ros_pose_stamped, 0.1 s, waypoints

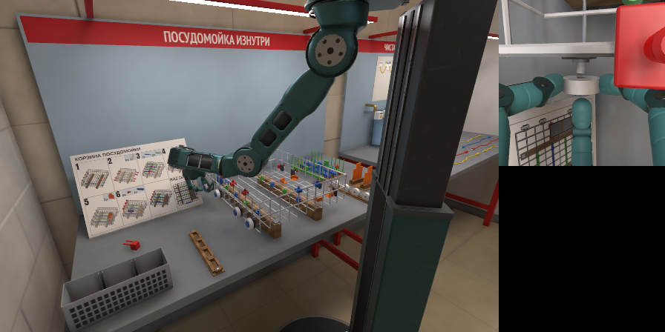R 550 -214 76, -6 -41 -91, -24 89 -38, 23, tips 0 -27 152, 22 13 152, -7 4 146. Base. Camera 111 631 505, 25 -91 -34, -97 -25 -4
pose: {position: {x: 0.5501, y: -0.2139, z: 0.0758}, orientation: {x: 0.111, y: -0.971, z: 0.203, w: 0.055}}
gripper: {position: 0.0232}
thumb: {thumb_x: 0.0000, thumb_y: -0.0266, thumb_z: 0.1524}
index: {index_x: 0.0220, index_y: 0.0127, index_z: 0.1523}
middle: {middle_x: -0.0068, middle_y: 0.0039, middle_z: 0.1459}
base: {forward: 0.0000, left: 0.0000, turn_left: 0.000}

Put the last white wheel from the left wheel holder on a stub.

pose: {position: {x: 0.5492, y: -0.2140, z: 0.0757}, orientation: {x: 0.111, y: -0.971, z: 0.204, w: 0.054}}
gripper: {position: 0.0083}
thumb: {thumb_x: 0.0000, thumb_y: -0.0134, thumb_z: 0.1475}
index: {index_x: 0.0055, index_y: 0.0031, index_z: 0.1441}
middle: {middle_x: -0.0066, middle_y: 0.0039, middle_z: 0.1459}
base: {forward: -0.0004, left: 0.0000, turn_left: 0.000}
